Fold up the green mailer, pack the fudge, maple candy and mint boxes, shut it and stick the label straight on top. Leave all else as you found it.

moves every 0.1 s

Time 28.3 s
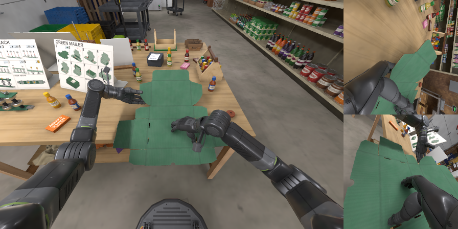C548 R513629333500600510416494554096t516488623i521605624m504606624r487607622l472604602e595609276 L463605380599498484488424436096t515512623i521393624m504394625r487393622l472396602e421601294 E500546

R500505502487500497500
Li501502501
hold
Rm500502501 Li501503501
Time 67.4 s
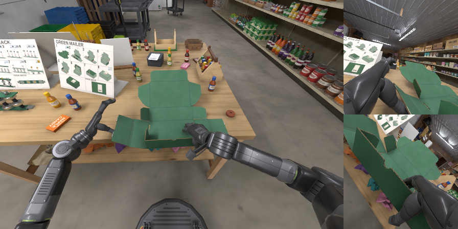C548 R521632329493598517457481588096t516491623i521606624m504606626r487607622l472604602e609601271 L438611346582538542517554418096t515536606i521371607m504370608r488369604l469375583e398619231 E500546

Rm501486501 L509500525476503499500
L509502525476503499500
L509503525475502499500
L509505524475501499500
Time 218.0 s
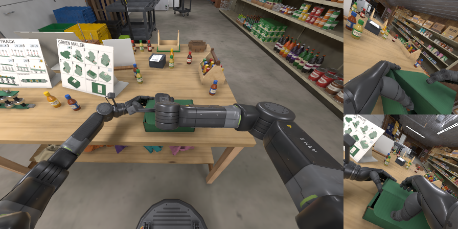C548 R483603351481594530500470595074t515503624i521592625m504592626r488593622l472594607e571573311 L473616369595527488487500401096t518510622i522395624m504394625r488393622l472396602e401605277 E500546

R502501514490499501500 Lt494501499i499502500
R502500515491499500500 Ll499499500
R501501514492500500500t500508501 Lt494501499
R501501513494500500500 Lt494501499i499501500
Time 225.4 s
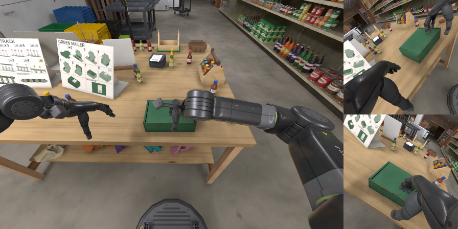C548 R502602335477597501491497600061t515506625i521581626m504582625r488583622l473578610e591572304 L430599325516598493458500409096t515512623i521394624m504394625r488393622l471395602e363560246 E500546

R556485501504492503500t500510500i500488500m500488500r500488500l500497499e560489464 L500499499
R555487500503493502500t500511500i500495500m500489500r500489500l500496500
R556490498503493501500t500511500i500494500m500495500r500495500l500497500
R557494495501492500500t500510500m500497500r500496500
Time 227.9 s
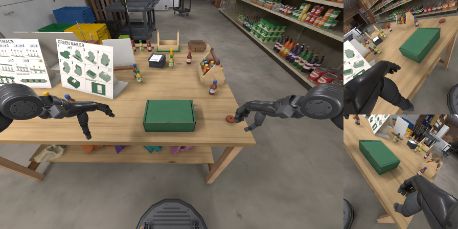C548 R569599327484599493457500590030t515524624i521569625m504569625r488570622l473572609e636555248 L429598325516599493458500409096t515512623i521394624m504394625r488393622l471395602e363559246 E500546

B502504483
B504507473
B505509463
B506511454
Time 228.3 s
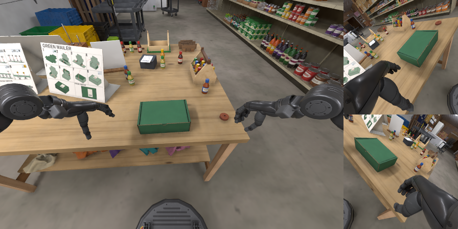C548 R569599327484599493457500590030t515524624i521569625m504569625r488570622l473572609e636555250 L429598325516599493458500409096t515512623i521394624m504394625r488393622l471395602e363559243 E500546

B507513446
B508515439
B510516432
B511517426
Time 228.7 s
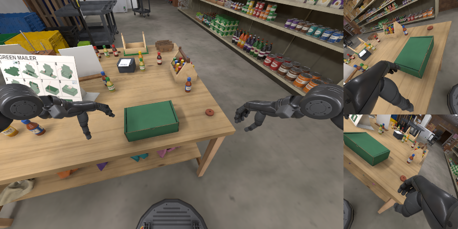C548 R569599327484599493457500590030t515524624i521569625m504569625r488570622l473572609e636555251 L429598325516599493458500409096t515512623i521394624m504394625r488393622l471395602e363559242 E500546

B511518422
B511519418
B512519417
B512520415
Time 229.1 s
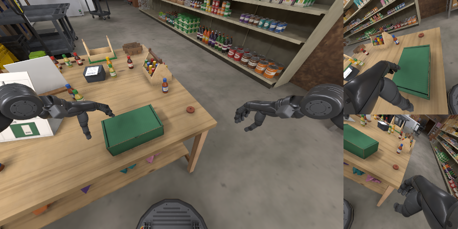C548 R569599327484599493457500590030t515524624i521569625m504569625r488570622l473572609e636555252 L429598325516599493458500409096t515512623i521394624m504394625r488393622l471395602e363559242 E500546

B512520417
B512519417
B511518421
B511518423
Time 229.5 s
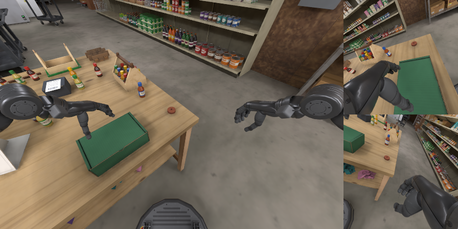C548 R569599327484599493457500590030t515524624i521569625m504569625r488570622l473572609e636555251 L429598325516598493458500409096t515512623i521394624m504394625r488393622l471395602e364559242 E500546

B510517429
B509515434
B508513442
B507512449
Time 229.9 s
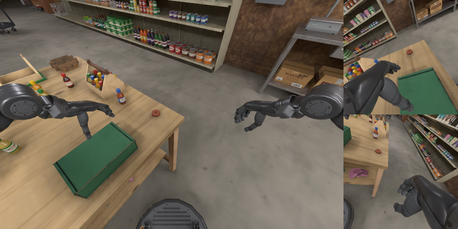C548 R569599327484599493457500590030t515524624i521569625m504569625r488570622l473572609e636555250 L429598325516598493458500409096t515512623i521394624m504394625r488393622l471395602e364559243 E500546

B505510458
B504508467
B503506476
B502503487
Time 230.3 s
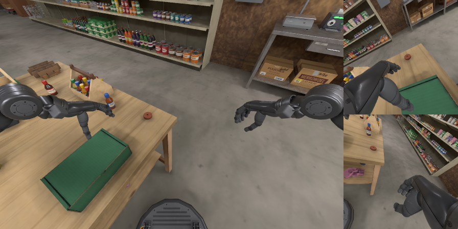C548 R569599327484599493457500590030t515524624i521569625m504569625r488570622l473572609e636555248 L429598325516598493458500409096t515512623i521394624m504394625r488393622l471395602e363559245 E500546

hold
hold
hold
hold
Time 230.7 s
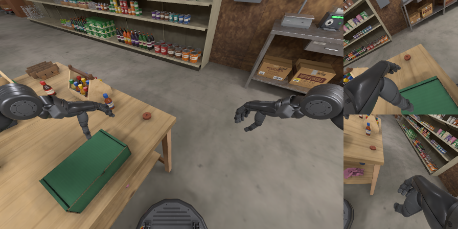C548 R569599327484598493457500590030t515524624i521569625m504569625r488570622l473572609e636555248 L429598325516599493458500409096t515512623i521394624m504394625r488393622l471395602e363559246 E500546

hold
L477499500503491502500t500494501i500501500m500502500r500501500
L455497501506482504500t500488501i500506501m500508500r500507500l501504502
L441496500507477506500t500484501i500510501m500513500r500511500l501508504
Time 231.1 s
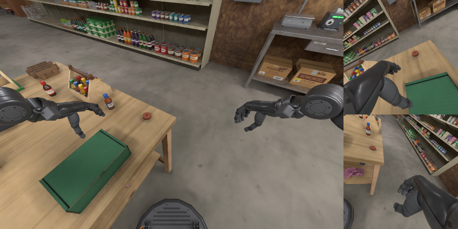C548 R569599327484598493457500590030t515524624i521569625m504569625r488570622l473572609e636555247 L418598326513599500473503404090t516503624i521399625m504399625r488398622l472398603e362553239 E500546

L441496499507476506500t499486500i500510500m500513500r500511500
L442497500507476506500t499487500i500512500m500512500r500511500l500503502
L442497501508477506500t500486500i500513500m500512500r500511500
L443498502507477506500t500486500i500514500m500512500r500511500l500501501
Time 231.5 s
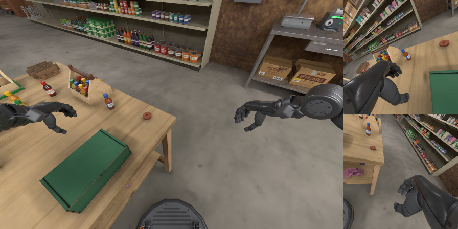C548 R569599327484599493457500590030t515524624i521569625m504569625r488570622l473572609e636555248 L394597326503599512504512401056t515486624i521415625m504416625r488413622l472402606e363539226 E500546

L442497502507476506500t500488500i500513500m500512500r500511500l500506503
L442497502507476506500t500492500i500512500m500512500r500512500l500510503
L442497502508477506500t500499500i500506500m500506500r500512500l500510503e502499492
L442498502508476506500t500499500i500504500m500505500r500505500l500511501e500504494
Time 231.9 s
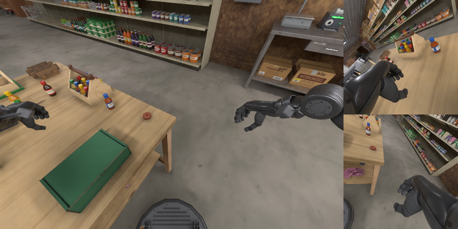C548 R569599327484599493457500590030t515524624i521569625m504569625r488570622l473572609e636555248 L371596327490597521534523409035t515477624i521428625m504428625r488428622l473416611e364535221 E500546

L443497502507476506500i500501500m499500500r500504500l500510499
L444497502507477506500t501486497i500507499m500503499l500511498
L443498503507477506500t500499500i500502500m500502500l500494499
L444498503507477506500t501490498i500506499m500504500l499497500
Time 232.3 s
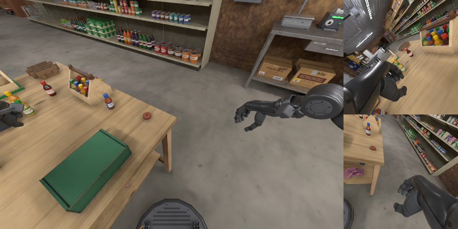C548 R569599327484599493457500590030t515524624i521569625m504569625r488570622l473572609e636555248 L347595327475594525559535427025t515471623i521432625m504431625r488430622l473420610e364537221 E500546

L443498503507476506500t500506502i500499501m500500501l500504500
L444498503507476506500t500505501l500507500
L444499504508477507500m500499500l500506500
L445503507509480510500i500499500
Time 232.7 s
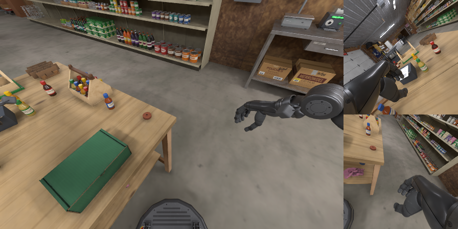C548 R569599327484599493457500590030t515524624i521569625m504569625r488570622l473572609e636555248 L323594328459588524575547453030t515475624i521431626m504431625r488430622l472427610e362543227 E500546

L446509510509484513500
L449518515510490517500
L455523517510495520500
L474518513507499515500
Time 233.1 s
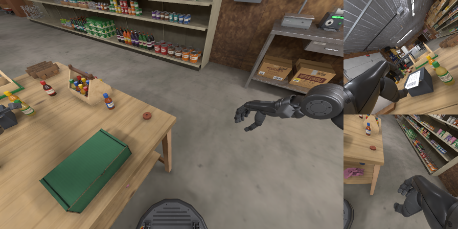C548 R569599327484599493457500590030t515524624i521569625m504569625r488570622l473572609e636555248 L303600334438573528566568470030t515476624i521431625m504431625r488430622l472428610e362554238 E500546

L491507506
hold
L502499500
hold
